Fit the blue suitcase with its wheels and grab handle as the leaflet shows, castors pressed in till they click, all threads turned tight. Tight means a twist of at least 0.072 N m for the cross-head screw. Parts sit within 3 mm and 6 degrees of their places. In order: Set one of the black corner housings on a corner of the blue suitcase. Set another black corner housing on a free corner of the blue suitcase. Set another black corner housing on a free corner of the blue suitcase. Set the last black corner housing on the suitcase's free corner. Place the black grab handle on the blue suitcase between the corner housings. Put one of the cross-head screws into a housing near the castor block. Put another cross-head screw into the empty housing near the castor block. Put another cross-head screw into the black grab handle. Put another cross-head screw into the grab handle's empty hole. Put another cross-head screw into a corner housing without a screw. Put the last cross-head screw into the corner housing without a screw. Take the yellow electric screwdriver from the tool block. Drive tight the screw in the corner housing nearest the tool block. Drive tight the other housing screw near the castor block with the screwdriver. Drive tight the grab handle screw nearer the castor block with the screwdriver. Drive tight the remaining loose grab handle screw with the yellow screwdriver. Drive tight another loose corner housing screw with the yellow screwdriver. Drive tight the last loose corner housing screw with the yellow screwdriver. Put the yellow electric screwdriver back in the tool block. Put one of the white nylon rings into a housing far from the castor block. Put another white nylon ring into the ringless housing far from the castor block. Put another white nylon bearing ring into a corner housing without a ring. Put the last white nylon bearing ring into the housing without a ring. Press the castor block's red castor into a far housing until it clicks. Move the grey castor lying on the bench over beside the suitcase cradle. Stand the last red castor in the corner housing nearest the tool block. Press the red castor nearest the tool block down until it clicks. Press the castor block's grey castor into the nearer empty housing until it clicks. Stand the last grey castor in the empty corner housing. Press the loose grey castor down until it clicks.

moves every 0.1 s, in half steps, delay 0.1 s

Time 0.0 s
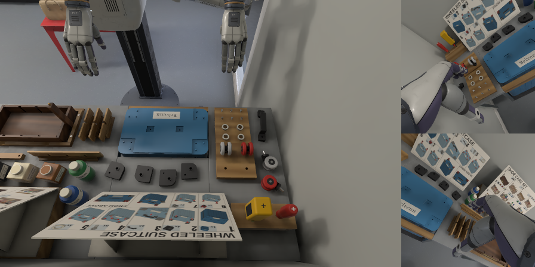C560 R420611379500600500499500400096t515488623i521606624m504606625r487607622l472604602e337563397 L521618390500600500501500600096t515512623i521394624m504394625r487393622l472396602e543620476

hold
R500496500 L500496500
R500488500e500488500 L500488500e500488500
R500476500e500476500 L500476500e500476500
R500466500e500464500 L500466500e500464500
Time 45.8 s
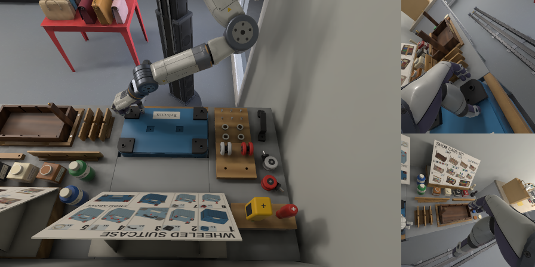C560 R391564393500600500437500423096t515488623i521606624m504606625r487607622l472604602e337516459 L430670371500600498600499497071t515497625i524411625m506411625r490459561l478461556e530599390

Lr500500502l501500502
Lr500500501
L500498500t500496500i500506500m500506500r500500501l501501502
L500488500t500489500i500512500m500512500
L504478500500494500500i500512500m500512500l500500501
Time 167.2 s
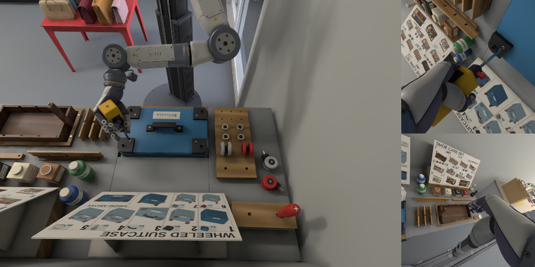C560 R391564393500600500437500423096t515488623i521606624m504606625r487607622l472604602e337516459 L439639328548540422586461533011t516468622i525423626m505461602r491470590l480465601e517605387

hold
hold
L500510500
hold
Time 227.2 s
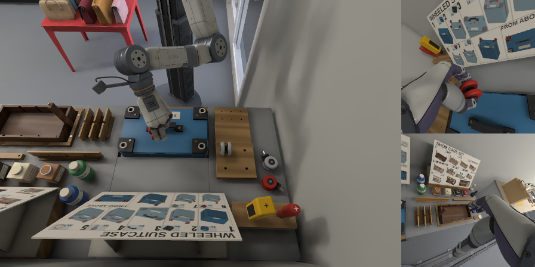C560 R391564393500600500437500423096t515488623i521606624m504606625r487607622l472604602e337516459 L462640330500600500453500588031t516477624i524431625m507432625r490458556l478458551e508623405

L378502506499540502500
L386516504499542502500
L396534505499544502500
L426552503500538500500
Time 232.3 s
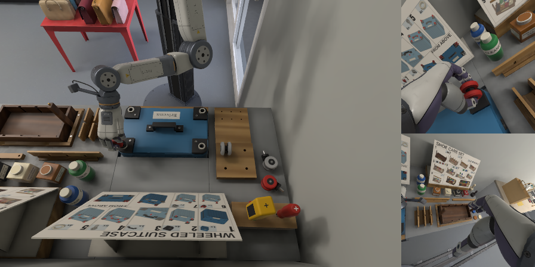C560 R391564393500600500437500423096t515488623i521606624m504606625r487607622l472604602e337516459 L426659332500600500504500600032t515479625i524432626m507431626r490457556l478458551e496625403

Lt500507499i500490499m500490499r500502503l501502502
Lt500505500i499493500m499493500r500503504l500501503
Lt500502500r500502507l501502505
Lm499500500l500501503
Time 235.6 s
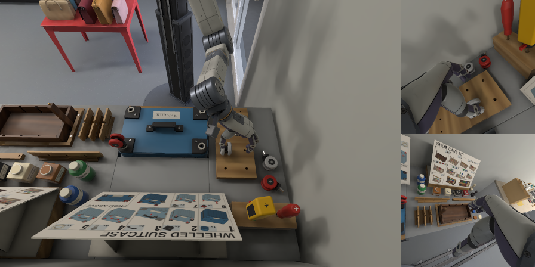C560 R391564393500600500437500423096t515488623i521606624m504606625r487607622l472604602e337516459 L532649321498598482400499504067t515495624i524413626m506412626r490460566l479460559e516622411

L611536488493444497500
L602560490493444497500
L581568491495450497500
L561566493495460496500
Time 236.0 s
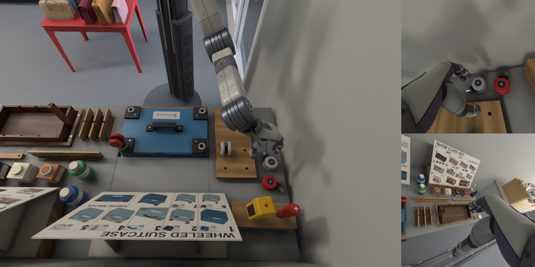C560 R391564393500600500437500423096t515488623i521606624m504606625r487607622l472604602e337516459 L553654318506597478405500470067t515495624i524413626m506412626r490460566l479460559e516617402

L537546495497474497500
L516522499
hold
hold
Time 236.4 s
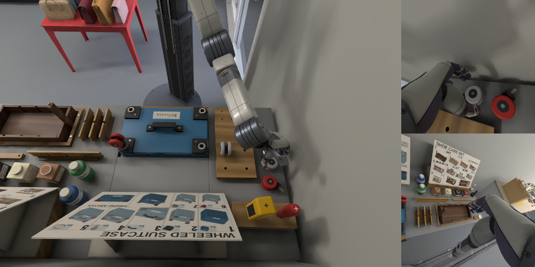C560 R391564393500600500437500423096t515488623i521606624m504606625r487607622l472604602e337516459 L565666317513597479415500447067t515495624i524413626m506412626r490460566l479460559e515613394

hold
hold
hold
L499500497
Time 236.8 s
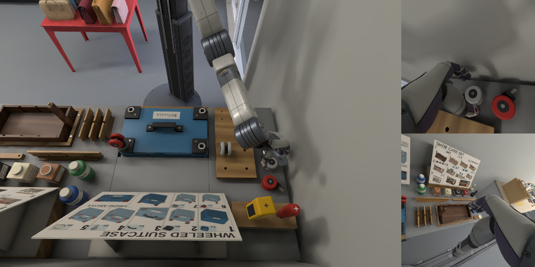C560 R391564393500600500437500423096t515488623i521606624m504606625r487607622l472604602e337516459 L565666317514597478415500447067t515495624i524413626m506412626r490460566l479460559e515613394

L499500497
L501500498500498500500
hold
hold
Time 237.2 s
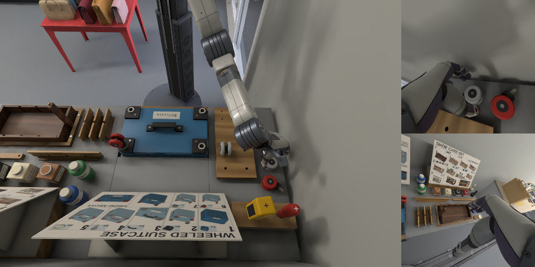C560 R391564393500600500437500423096t515488623i521606624m504606625r487607622l472604602e337516459 L565666317514597479416500446067t515495624i524413626m506412626r490460566l479460559e514613394

hold
L499512502500504500500t500496500i500501500m500502500
L499524502498508499500t501484500i499507500m500508499r500500498l500500499
L499532502t500494500i499502500m500503499r500500499l500501500
L497534501t501481498i499510499m500510498r500500498l500500498
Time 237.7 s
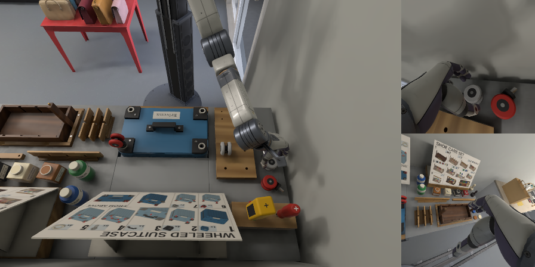C560 R391564393500600500437500423096t515488623i521606624m504606625r487607622l472604602e337516459 L565667317513597478415500448065t515493624i524413626m506413626r490460566l479460559e514614395

L497532501t500506500i500499500m500498501r500500501l500500501
L498526499m500498501l500500501
L500512500t499512500i501495500
hold
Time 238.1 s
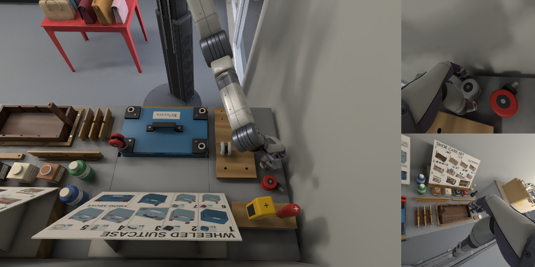C560 R391564393500600500437500423096t515488623i521606624m504606625r487607622l472604602e337516459 L564674317513596477414500449053t515486624i523418626m506417625r490460565l479461559e513614394

Lt500502500i500499500
hold
hold
Lt500494500i500505500m500505500
Lt500495500
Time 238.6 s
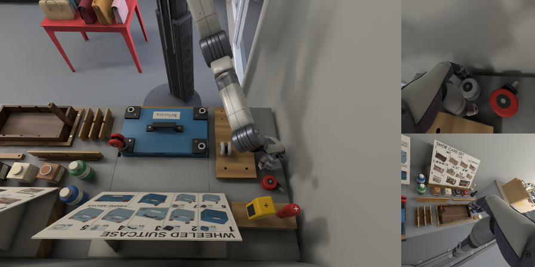C560 R391564393500600500437500423096t515488623i521606624m504606625r487607622l472604602e337516459 L564675317513596477414500449061t515491624i524415626m506416625r490460566l478461560e513614394

Lt500495500m500505500
Lt500496500i500505500m500505500
Lt500496500i500505500m500505500
Lt500496500i500505500m500505500
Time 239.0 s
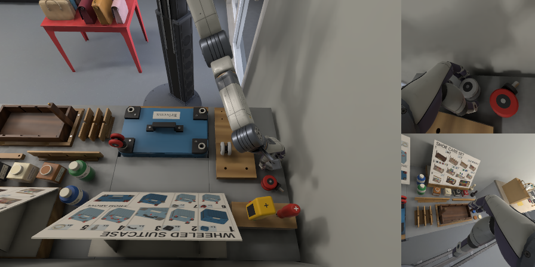C560 R391564393500600500437500423096t515488623i521606624m504606625r487607622l472604602e337516459 L564675317513596477414500449048t515485624i524421626m506422626r490460566l478461560e513614394

Lt500496500i500505500m500505500
Lt500496500i500505500m500505500
Lt500496500i500505500m500506500
Lt500496500i500505500m500506500
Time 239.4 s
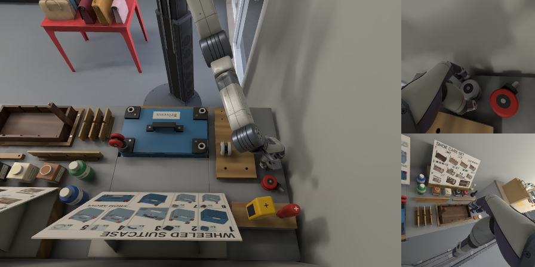C560 R391564393500600500437500423096t515488623i521606624m504606625r487607622l472604602e337516459 L564675317513596477414500449038t515481624i524428626m506428626r490460566l478461560e513614394

Lt500501500i500506500m500500499
Lt500495499i500502499m500503498
Lt501486497i499505498m500506497r500500498l501500498
Lt502478495i499507498m500509497r500500497
